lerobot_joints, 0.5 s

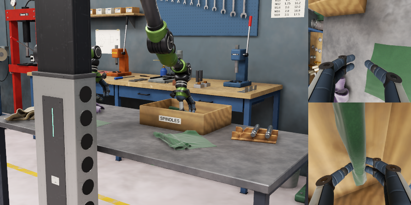R joints -14 30 41 -4 -97 21, 591 -147 50, 27 -23 -94, 96 0 27, 23, tips 0 -21 145, 12 19 146, -12 18 146. L joints 13 -24 119 7 -111 -13, 337 231 137, 44 -16 -88, -90 -7 -43, 23, tips 0 21 146, 12 -19 146, -12 -19 147. Torso joints 839. Base. Camera -1116 -1199 458, 79 59 -17, 60 -80 0
{"right_j1.pos": -13.7, "right_j2.pos": 30.1, "right_j3.pos": 40.9, "right_j4.pos": -4.3, "right_j5.pos": -97.4, "right_j6.pos": 20.6, "right_grip.pos": 18, "right_thumb_x.pos": 0.0, "right_thumb_y.pos": -21.3, "right_thumb_z.pos": 144.6, "right_index_x.pos": 11.5, "right_index_y.pos": 19.1, "right_index_z.pos": 145.8, "right_middle_x.pos": -11.5, "right_middle_y.pos": 18.3, "right_middle_z.pos": 146.0, "left_j1.pos": 13.0, "left_j2.pos": -24.0, "left_j3.pos": 119.0, "left_j4.pos": 6.6, "left_j5.pos": -110.6, "left_j6.pos": -13.1, "left_grip.pos": 18, "left_thumb_x.pos": 0.0, "left_thumb_y.pos": 20.6, "left_thumb_z.pos": 145.7, "left_index_x.pos": 11.5, "left_index_y.pos": -19.0, "left_index_z.pos": 146.3, "left_middle_x.pos": -11.5, "left_middle_y.pos": -19.5, "left_middle_z.pos": 146.7, "t1.pos": 839.5, "forward.pos": 0.0, "left.pos": 0.0, "turn_left.pos": 0.0}

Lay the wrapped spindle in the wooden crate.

{"right_j1.pos": -13.1, "right_j2.pos": 33.5, "right_j3.pos": 31.8, "right_j4.pos": -2.9, "right_j5.pos": -94.7, "right_j6.pos": 19.0, "right_grip.pos": 6, "right_thumb_x.pos": 0.0, "right_thumb_y.pos": 2.9, "right_thumb_z.pos": 133.7, "right_index_x.pos": 11.5, "right_index_y.pos": 1.2, "right_index_z.pos": 139.1, "right_middle_x.pos": -11.5, "right_middle_y.pos": -0.4, "right_middle_z.pos": 138.7, "left_j1.pos": 13.0, "left_j2.pos": -24.1, "left_j3.pos": 119.0, "left_j4.pos": 6.6, "left_j5.pos": -110.6, "left_j6.pos": -13.2, "left_grip.pos": 18, "left_thumb_x.pos": 0.0, "left_thumb_y.pos": 20.6, "left_thumb_z.pos": 145.8, "left_index_x.pos": 11.5, "left_index_y.pos": -19.4, "left_index_z.pos": 146.4, "left_middle_x.pos": -11.5, "left_middle_y.pos": -19.5, "left_middle_z.pos": 146.0, "t1.pos": 839.6, "forward.pos": -0.1, "left.pos": 0.0, "turn_left.pos": 0.0}
